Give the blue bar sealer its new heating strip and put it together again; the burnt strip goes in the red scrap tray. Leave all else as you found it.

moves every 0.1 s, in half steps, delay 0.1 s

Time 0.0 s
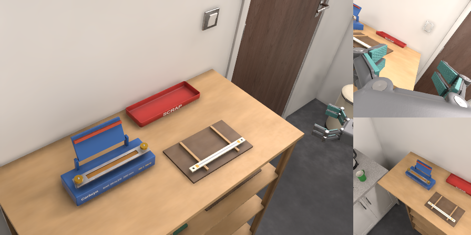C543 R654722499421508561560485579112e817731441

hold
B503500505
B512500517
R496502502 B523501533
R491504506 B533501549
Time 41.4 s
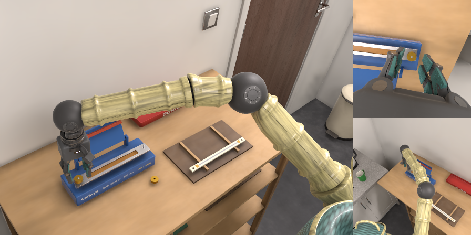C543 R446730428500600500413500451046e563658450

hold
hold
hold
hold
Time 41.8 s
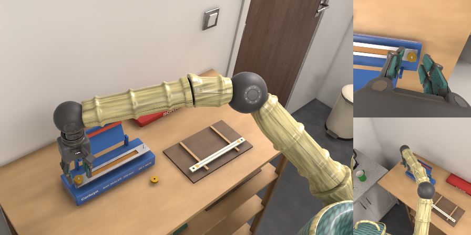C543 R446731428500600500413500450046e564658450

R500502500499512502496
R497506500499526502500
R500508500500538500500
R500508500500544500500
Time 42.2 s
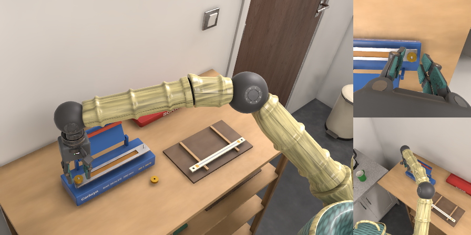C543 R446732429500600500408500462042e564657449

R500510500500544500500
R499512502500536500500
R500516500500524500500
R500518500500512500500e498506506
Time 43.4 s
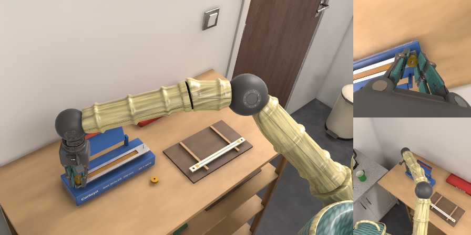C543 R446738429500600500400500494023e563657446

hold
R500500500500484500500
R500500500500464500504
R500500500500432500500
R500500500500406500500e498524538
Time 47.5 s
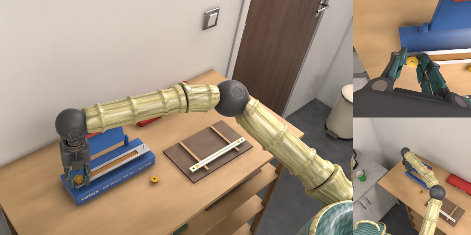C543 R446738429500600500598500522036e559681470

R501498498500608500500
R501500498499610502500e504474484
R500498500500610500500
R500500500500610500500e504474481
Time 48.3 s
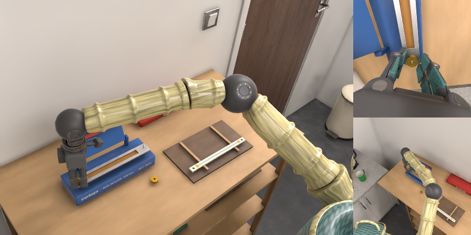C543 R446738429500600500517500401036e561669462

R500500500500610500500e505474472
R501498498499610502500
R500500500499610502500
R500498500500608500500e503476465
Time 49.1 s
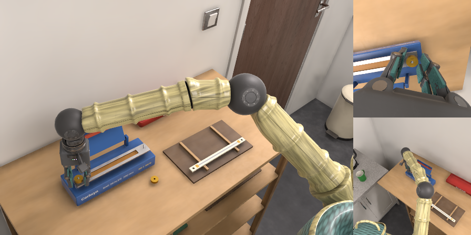C543 R446738429500600500401500490036e563658447

R500500500499562502480
R502500501499524502500
R501498498500488500500
R498498499503448500500
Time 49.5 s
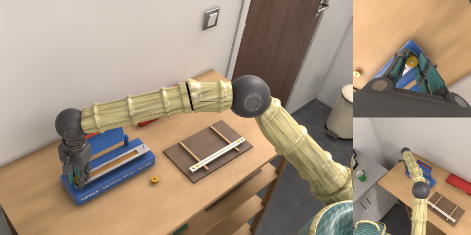C543 R446738429500600499407500537024e563654442

R498498499502412501500e499520539
R500498500500392500500
R500498500500386500500e499528549
R500498500500386500500
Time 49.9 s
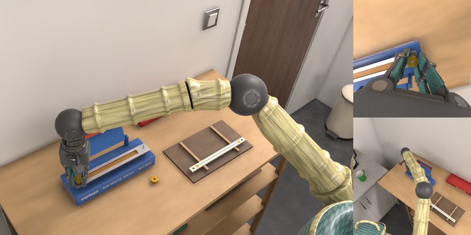C543 R446738429500600500402500482023e563658448

R498498499500386500504e497530542
R498498499500386500500
R498498499500388500500e494530535
R498498499500388500500
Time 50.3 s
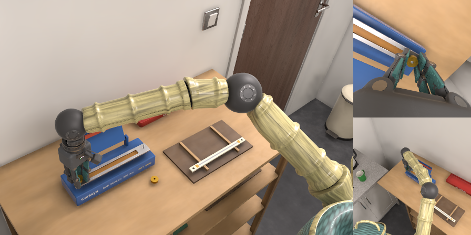C543 R446738429500600500448500415023e562664456

R498498499500388500500e495532531
R498498499502390501500
R498498499502390501500e496532526
R498498499502392501500
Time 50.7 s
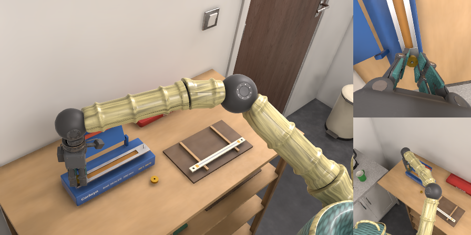C543 R446738429500600500527500404023e561670463

R498498499500392500500e495530521
R498498499502392501500
R498498499502392501500e494528518
R498498499502394501500
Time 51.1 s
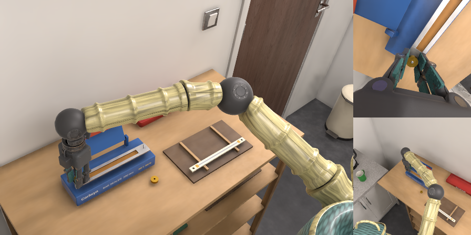C543 R446738429500600500588500453023e560676467

R498498499502392501500e494528518
R498498499502394501500
R498498499500394500500e493526513
R498498499500392500500
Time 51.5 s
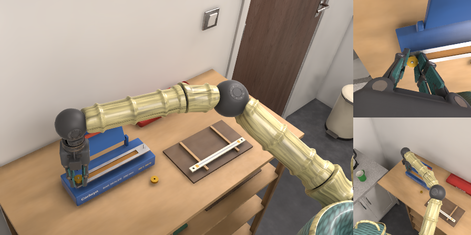C543 R446738429500600500596500529023e559682471

R498498499500392500500e493526510
R498498499500394500500
R498498499502394501500e494522508
R498498499502396501500
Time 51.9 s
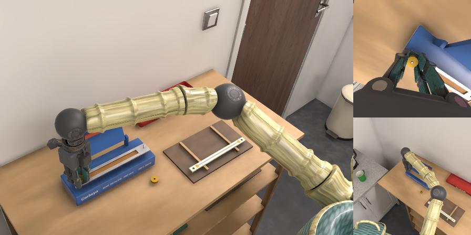C543 R446738429500600500546500589023e558687473

R498498499500418500500
R498498499500446500500e496512502
R498498499500472500500
hold
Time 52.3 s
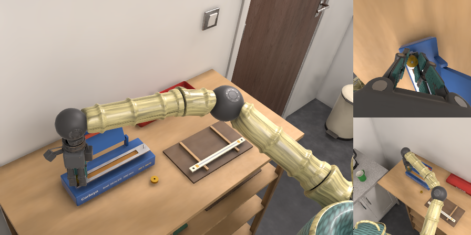C543 R446738429500600500487500599023e557690474

hold
R498498499500516500513
R500498497500536500500
R500498497500566500500
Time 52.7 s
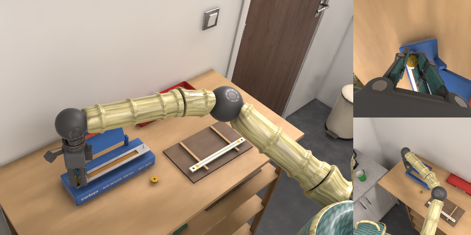C543 R446738429500600500487500599024e557690474

R501498498500594500500
R502500501500606500500
R500500500500606500500e507476490
R500500500499606502500
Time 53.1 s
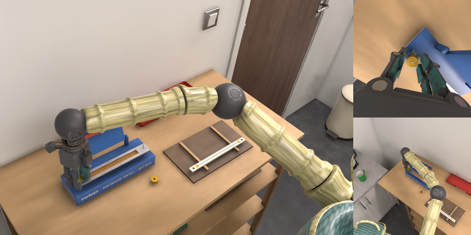C543 R446738428500600500547500588036e558684472

R500498500499606502500e505476489
R500498500500606500500
R501500498498608499500e503476485
R501498498499606502500
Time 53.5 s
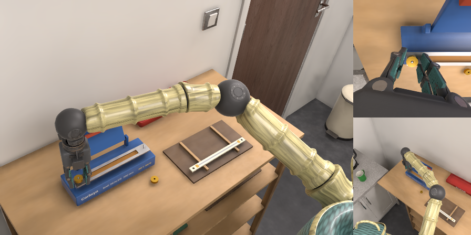C543 R446738429500600500596500528036e559679469

R500498500499608502500e505476486
R500498500500606500500
R500502500498608499500
R500500500500608500500e505474479
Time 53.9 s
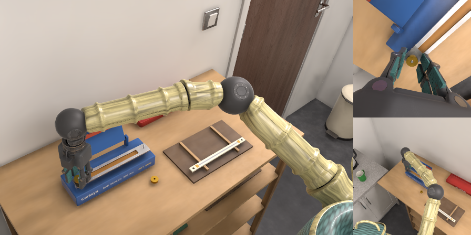C543 R446738429500600500587500451036e560674466

R500498500499610502500
R500498500499610502500
R501498498498612499500e505472472
R501498498498612499500
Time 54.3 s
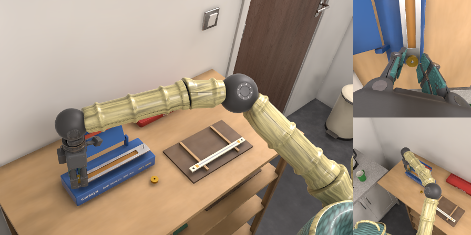C543 R446738429500600500524500403036e562667460

R500500500500612500500e503474468
R500498500500612500500
R501498498499612502500
R500500500499614502500e504472461
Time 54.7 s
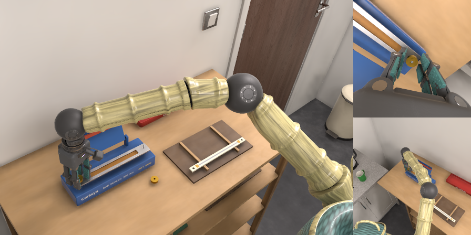C543 R446738429500600500445500417036e562662453

R500500500500610500500
R500500500500610500500e500478458
R501498498500612500500
R500498500499598502500
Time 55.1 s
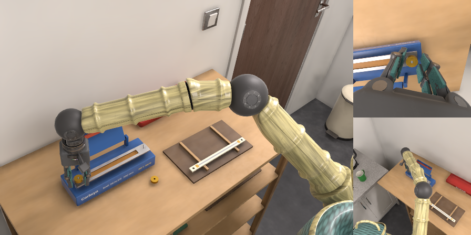C543 R446738429500600500401500486036e563656444

R500500500499570502500
R500500500500532500480
R500500500500494500500
R500500500500456500500e500512527
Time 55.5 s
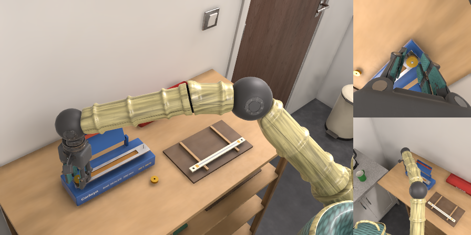C543 R446738429500600500407500537034e563653437

R500500500500420500500
R500500500501396498500
R500500500501388498500e498524548
R500500500500388500500
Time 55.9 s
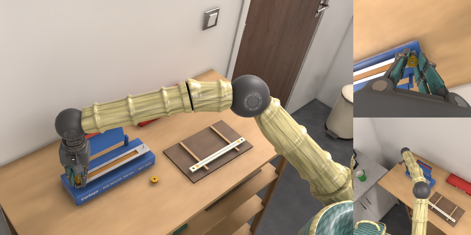C543 R446738429500600500401500486023e563656444

R500500500500386500500e498528548
R498498499500386500500
R498498499500388500500e495532541
R498498499500388500500
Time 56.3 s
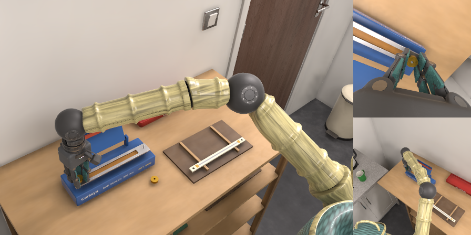C543 R446738429500600500444500417023e563661453

R498498499500388500500e494532535
R498498499500388500500
R498498499500388500500e496532529
R498498499500388500500
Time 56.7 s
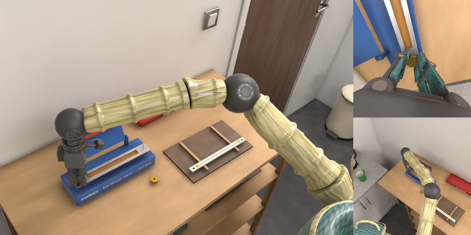C543 R446738429500600500524500403023e562668460

R498498499500390500500e494530525
R500498497500392500500
R500498497500392500500e496528522
R500498497500392500500
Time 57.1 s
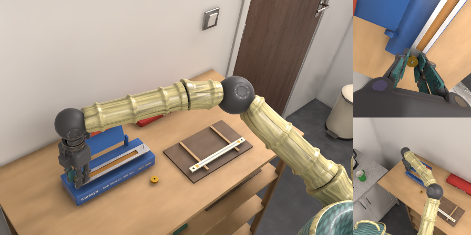C543 R446738429500600500587500451023e560674466

R500498497500392500500e496530519
R500498497500394500500
R500498497500394500500e496528516
R500498497500392500500
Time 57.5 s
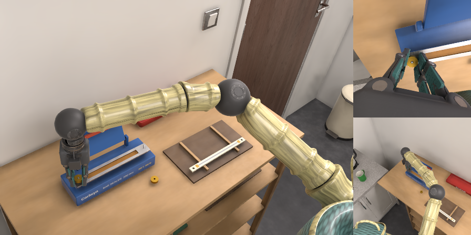C543 R446738429500600500596500527023e559679469

R500498497500392500500e496526512
R500498497500392500500
R500498497500392500500e493526510
R500498497500396500500
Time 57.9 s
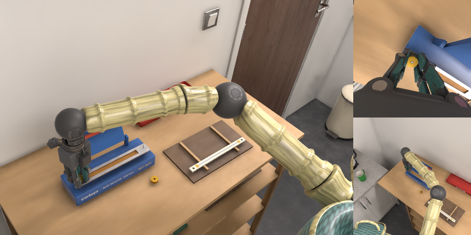C543 R446738429500600500547500588023e558685472

R500498497500416500500
R501498498502444501500e497512505
R501498498502470501500
hold
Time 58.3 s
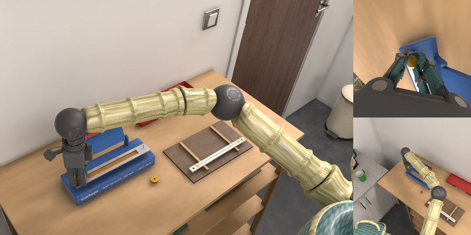C543 R446738429500600500488500599023e557688474

hold
R500498497500516500513
R500498497500536500500
R500498497500566500500e507462483
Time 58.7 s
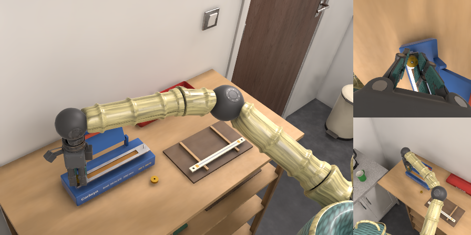C543 R446738429500600500488500599024e557689474

R500500500500592500500
R502498501500604500500
R500500500499608502500
R500500500499608502500e507476487
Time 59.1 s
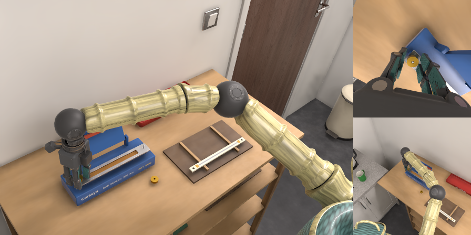C543 R446738428500600500547500588036e559681470

R501498498500606500500
R500498500498606499500
R500498500499608502500e506472485
R500498500499606502500
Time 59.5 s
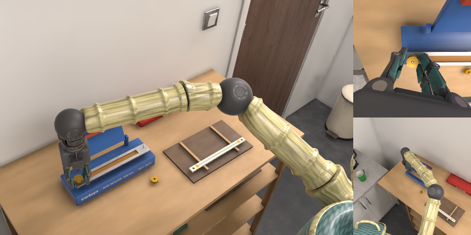C543 R446738428500600500596500528036e560675466

R500500500500606500500e504476481
R501500498498608499500
R501500498497612500500
R502498501499612502500e505470472
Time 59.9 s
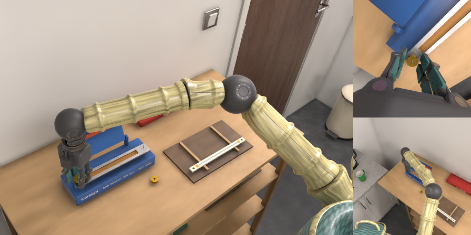C543 R446738428500600500587500451036e561670462

R500498500500610500500
R498500499500612500500e502474467
R498498499500612500500
R503498500498610499500
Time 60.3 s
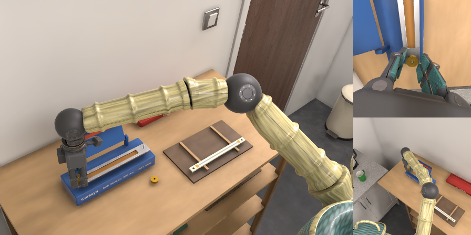C543 R445738429500600500522500402036e562663455

R501498498499612502500e504472464
R500500500499608502500e504478471
R500500500500598500500e500486476
R500500500498594499500
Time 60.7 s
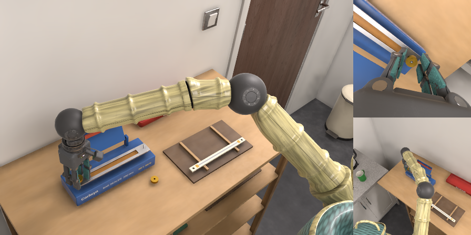C543 R446738429500600500444500417036e563658448

R500500500498598499500
R501498498500606500500e502480457
R501498498500612500500
R500500500499606502500
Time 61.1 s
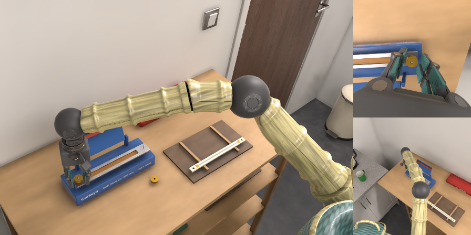C543 R446738429500600500403500478036e563654440

R500500500500580500500
R501498498500550500480
R500498500500508500500e502500501
R500500503500472500500e500506520
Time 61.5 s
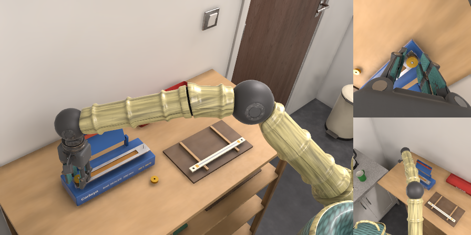C543 R446738428500600500407500537036e563651432

R502502501500434500500
R502502501502404501500e502514546
R499502502502388501500
R499502502500386500500e499524553
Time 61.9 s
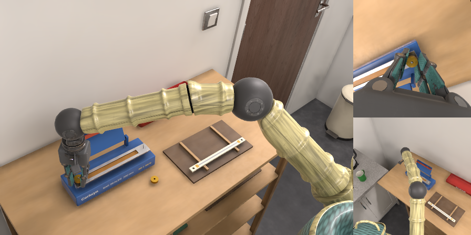C543 R446738428500600500400500496025e563653438

R499502502500386500500
R499500502502386501500e498524548
R497500500503386500500
R497500500503386500500e496532544
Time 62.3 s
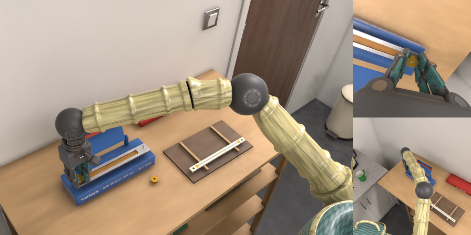C543 R446738428500600500436500423025e563658448

R497500500500386500500
R497500500500384500500
R496500499502386501500e495530534
R496500499500388500500
